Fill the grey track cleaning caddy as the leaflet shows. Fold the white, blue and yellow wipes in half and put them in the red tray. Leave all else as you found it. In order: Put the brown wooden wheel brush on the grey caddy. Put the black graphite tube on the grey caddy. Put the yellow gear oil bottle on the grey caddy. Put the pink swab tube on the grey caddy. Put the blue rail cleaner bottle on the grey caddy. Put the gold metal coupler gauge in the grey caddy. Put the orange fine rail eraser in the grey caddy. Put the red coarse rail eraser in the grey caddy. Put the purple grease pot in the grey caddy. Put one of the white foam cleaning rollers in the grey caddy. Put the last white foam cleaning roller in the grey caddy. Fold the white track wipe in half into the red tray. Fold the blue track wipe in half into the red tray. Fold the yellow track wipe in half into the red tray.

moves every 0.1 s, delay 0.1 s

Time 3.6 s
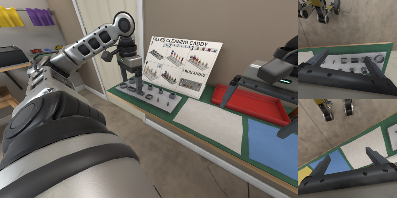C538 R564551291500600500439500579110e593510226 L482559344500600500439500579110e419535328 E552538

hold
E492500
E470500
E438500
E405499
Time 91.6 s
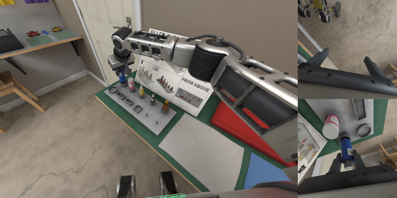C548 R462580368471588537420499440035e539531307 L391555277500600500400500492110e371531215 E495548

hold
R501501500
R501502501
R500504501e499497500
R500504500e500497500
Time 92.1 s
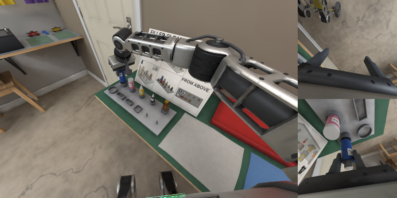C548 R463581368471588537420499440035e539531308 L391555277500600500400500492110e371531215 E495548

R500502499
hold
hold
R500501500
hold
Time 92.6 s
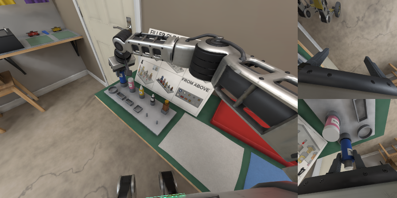C548 R463581368471588537420499440035e539530308 L391554277500600500400500492110e371531215 E495548

R500503500
R500505500
R500507500
R500507500
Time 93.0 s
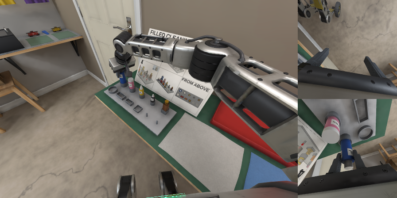C548 R463583368471588537420499440035e539531307 L391554277500600500400500492110e371531215 E495548

R500506500
R499506500
R499506500
R500506500
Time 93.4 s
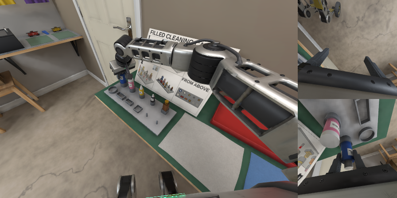C548 R463586368471588537420499440035e538533307 L391554277500600500400500492110e371531215 E495548

R500506500
R500506500
R500504500
hold
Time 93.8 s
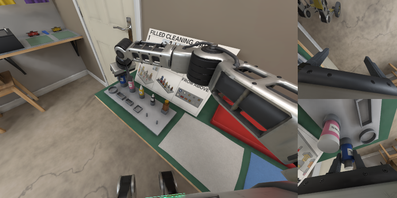C548 R463588368471588537420500440035e538534307 L391554277500600500400500492110e371531215 E495548

hold
R500501500500500500515
hold
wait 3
R500500500
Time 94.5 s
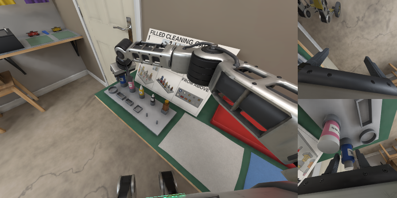C548 R463589368471588537420500440050e538534307 L391554277500600500400500492110e371531215 E495548

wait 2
R500491500
R500480500
R500471500
R501467499
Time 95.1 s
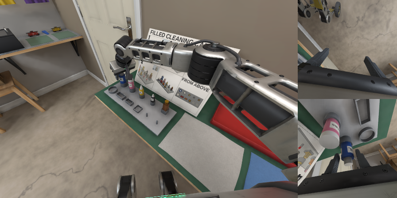C548 R463583368471588537420500440050e539531308 L391554277500600500400500492110e371531215 E495548

R506463496
R514463491500500500495
R526475482500501500500e537483505
R537490474500501500495e550487504
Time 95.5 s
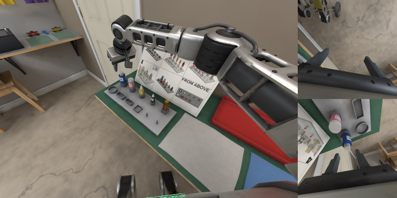C548 R465570366471588538420500440045e543525308 L391554277500600500400500492110e371531215 E495548

R542499470499501500500
R542500469499501500495
R542500469
R542500469500501499500
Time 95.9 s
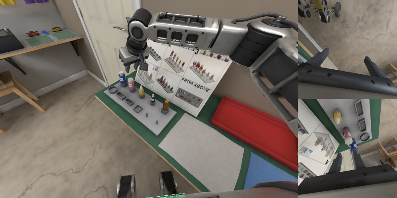C548 R482567354472588538419500441035e565522308 L391555277500600500400500492110e371531215 E495548

R542500470499502499500
R542500470
R542500469499501500500e545497480
R543499469500501500497
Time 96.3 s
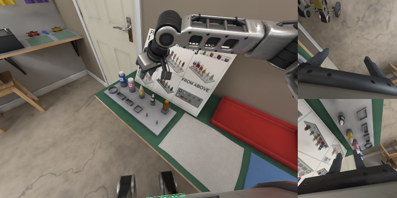C548 R500566341473588539418500442035e585522303 L391555277500600500400500492110e371531215 E495548

R543499470
R543500472499501500500
R544500474499502500500
R546500475499502499500
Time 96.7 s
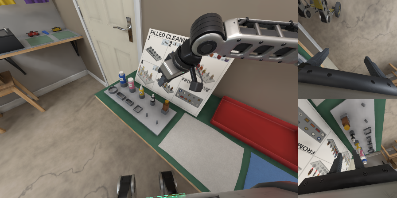C548 R518566328473588539417500444032e604522292 L391555277500600500400500492110e371531215 E495548

R547500477499504499500
R548500480500507500500
R550500483500509500500
R551501485499511499500
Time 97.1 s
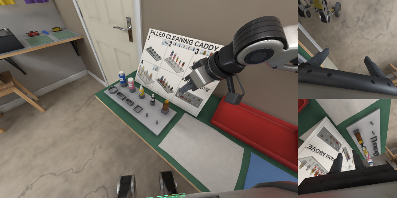C548 R538565318476588541414500449032e620524273 L391555277500600500400500492110e371531215 E495548

R551501488499512499500
R551500490499512500500
R552500492500512500500
R553500493500513500500
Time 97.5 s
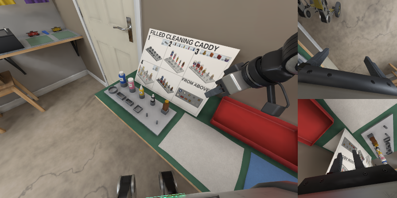C548 R560565313483588544407500464032e629528249 L391555277500600500400500492110e371531215 E495548

R553500493499513500500e501509453 Le501500500
R553500493499513499500e498510458
R552500492500513499500e496509460
R552500490500513500500e493507463
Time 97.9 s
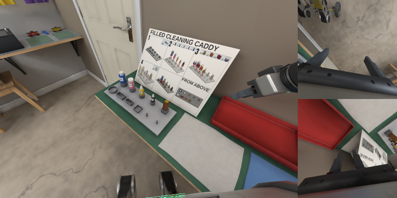C548 R583565309491589546402499483032e630532228 L391555277500600500400500492110e371531215 E495548

R551501486500513500500e491508464
R551500484500514499500e490506468
R550500482500514499500e489505471
R549500480500514500500e488505472
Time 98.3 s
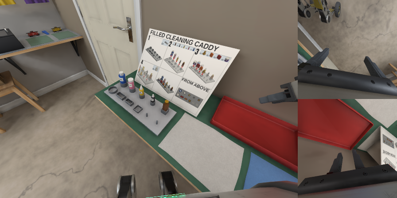C548 R605566304501589546400500502032e626535212 L391555277500600500400500492110e371531215 E495548

R548500477499514500500e488505472
R547500474499514500500e488505476
R545500472500514500500
R544500470500514499500
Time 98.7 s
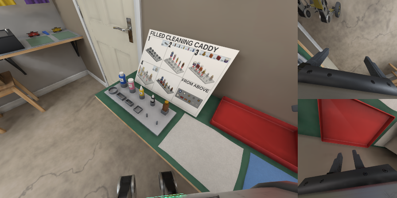C548 R628566292511589544403499525032e620538197 L391555277500600500400500492110e371531215 E495548

R543500470500513499500
R543501469499513500500e489502484
R543501469499515500500e491504488
R543501469500516500500
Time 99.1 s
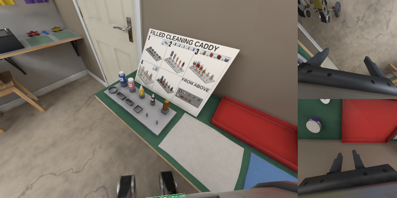C548 R645566281519589542409500542032e616538191 L391555277500600500400500492110e371531215 E495548

R543503469500516500500
R543504469499515500500
R543507470499511499500
R543508471500506499500e499505500
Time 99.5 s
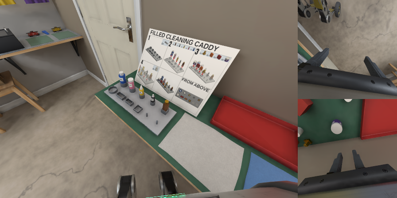C548 R663567267527589536421499561032e613538188 L391555277500600500400500492110e371531215 E495548

R543511472500503500500
R542513474500502500500
R541516475
R541517476500501499500
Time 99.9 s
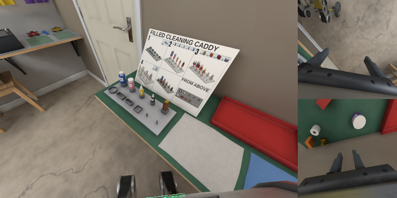C548 R682571255529589534425499566032e614539189 L391555277500600500400500492110e371531215 E495548

R541519477500502499500
R539521478
R530526483
R519532490500501500500
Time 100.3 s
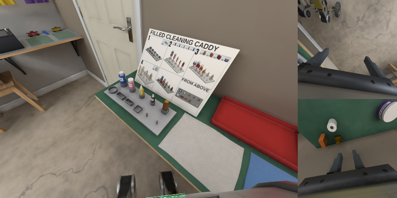C548 R699580244531589534427500568032e618541195 L391555277500600500400500492110e371531215 E495548

R509533497
R503529500
R500523500
R500517500
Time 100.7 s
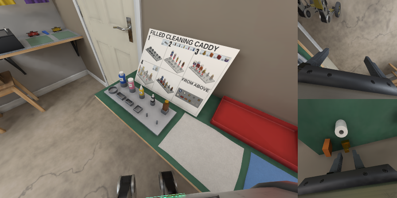C548 R704593242531589534427499568032e619545199 L391555277500600500400500492110e371531215 E495548

R500509500
hold
hold
hold
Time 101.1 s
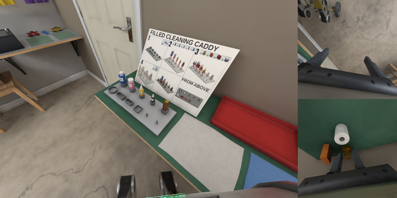C548 R704598242531589533427500568032e619547200 L391555277500600500400500492110e371531215 E495548

R500500500500500500495
hold
hold
R500500500500500500495
hold
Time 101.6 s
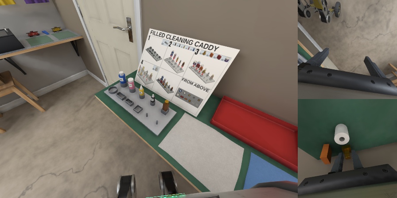C548 R704598242531589533427500568027e619547200 L391555277500600500400500492110e371531215 E495548

R500500500500500500495
hold
R500500500500500500495
hold
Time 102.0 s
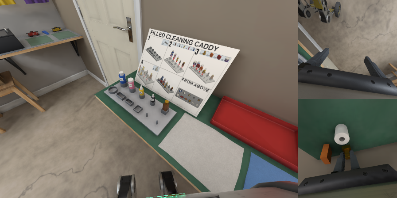C548 R704598242531589533427500568017e619547200 L391555277500600500400500492110e371531215 E495548

R500499500500500500496
hold
R500500500500500500496
R500500500500500500504
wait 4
R499490500
R498480498
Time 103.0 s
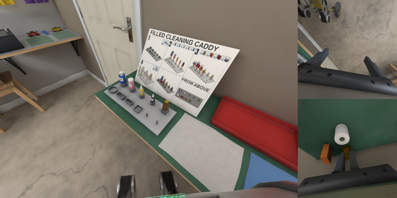C548 R704598242531589533427500568014e619547200 L391555277500600500400500492110e371531215 E495548

R496471497
R494466498
R485465504500499500500
R474467510500498500500
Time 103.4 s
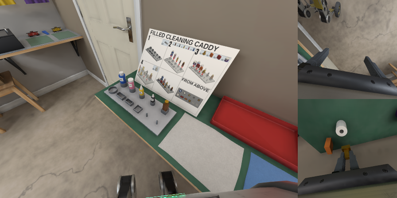C548 R702586241531589533427500569014e618543197 L391555277500600500400500492110e371531215 E495548

R464474517500497500500
R458481522500497500500e487501483
R456485525500497500500
R455487526
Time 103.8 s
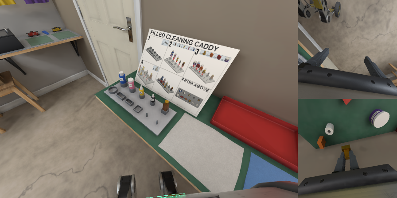C548 R688575247530589534425500566014e613540189 L391555277500600500400500492110e371531215 E495548

R455489528500497501500
R456491530501496501500
R458493531501493500500
R459495532500489500500e503500503
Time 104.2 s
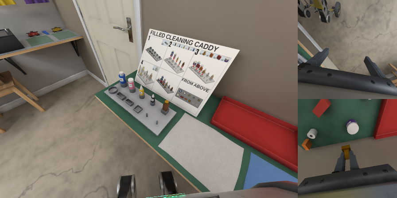C548 R669570259529589535422500563014e610539185 L391555277500600500400500492110e371531215 E495548

R459496533500485501500e507503509
R459497534500483501500
R459498536500483500500
R459499536500483500500
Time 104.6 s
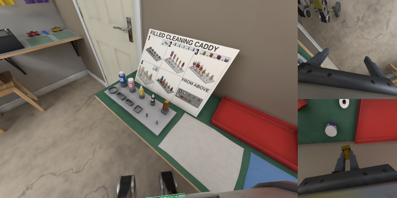C548 R652568273521589540411500546014e613540188 L391555277500600500400500492110e371531215 E495548

R458499536501484501500
R458499535501484501500e515498523
R458500534500484500500e516499526
R457500532500484500500e515498526
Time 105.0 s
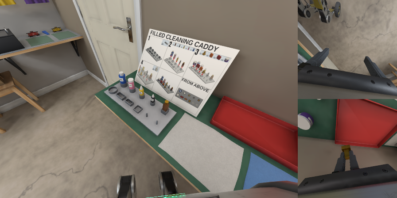C548 R634568289510589544403500523014e619538196 L391555277500600500400500492110e371531215 E495548

R455499529500485500500e514496527
R453499527501485500500e513496528
R451500524501485500500
R450500521500485500500
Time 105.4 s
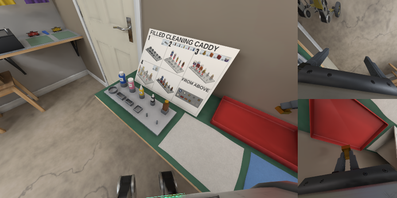C548 R615568302500589545400500501014e625536208 L391554277500600500400500492110e371531215 E495548

R450499518500485500500
R449499516500485501500
R447499513500485501500
R447500510500486500500
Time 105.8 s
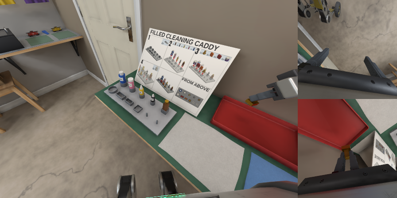C548 R593567310490589544402500478014e629532222 L391554277500600500400500492110e371531216 E495548

R447500508500486500500
R447499508500486500500
R446499507500485501500
R446500506501484501500e491491548
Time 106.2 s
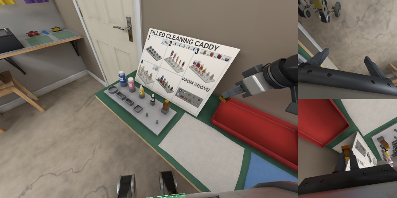C548 R570567314482589541409500458014e630529241 L391554277500600500400500492110e371531216 E495548

R447500506501484500500e487489549
R447500506500485500500e484490551
R447500506500488500500e478491552
R447500505500492501500e472491551
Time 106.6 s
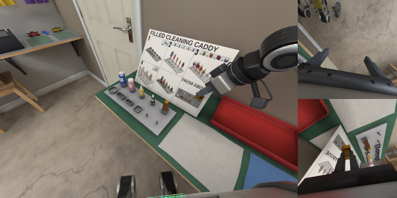C548 R547569317472589536421500439014e625526263 L391555277500600500400500492110e371531215 E495548

R447500505500495501500e467492550
R447500505500496500500e463492548
R447500504500496500500e459493544
R448500504500496501500e456494538
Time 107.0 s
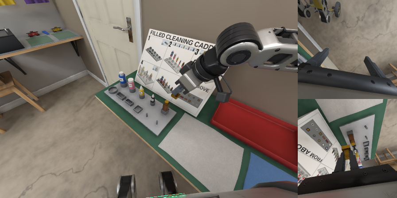C548 R524569319469589533427500431014e611522285 L391555277500600500400500492110e371531215 E495548

R448501503500497501500e454496534
R448502503500497501500e451497530
R448504503500496500500e453497525
R452509503500496500500
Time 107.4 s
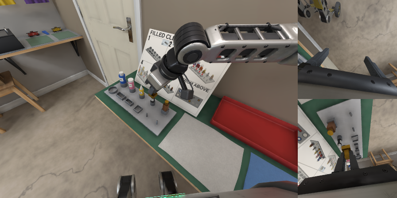C548 R501569320467589531431499428014e591520300 L391555277500600500400500492110e371531215 E495548

R468522502
R486534501501499501500
R497536500
R501531499
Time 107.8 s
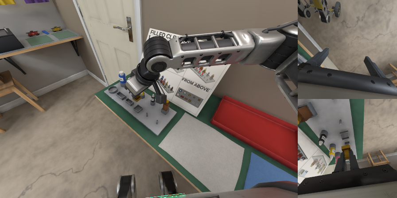C548 R487580322466589530434500425014e577526306 L391554277500600500400500492110e371531215 E495548

R501524499
R501517500
R500509500
R500503500
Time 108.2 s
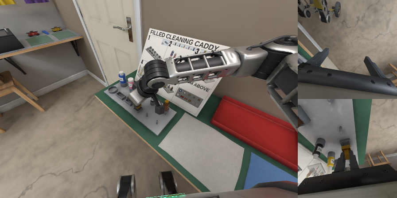C548 R487589321466589530434500425014e577530306 L391554277500600500400500492110e371531215 E495548

hold
hold
R501501500
R501502500
R501503500
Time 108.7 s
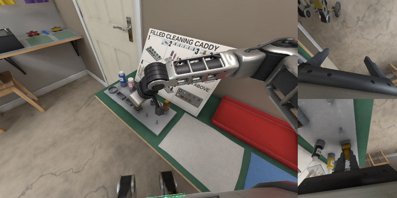C548 R487590321466589530434500425014e577531306 L391554277500600500400500492110e371531215 E495548

R500503500
R500502500
hold
hold
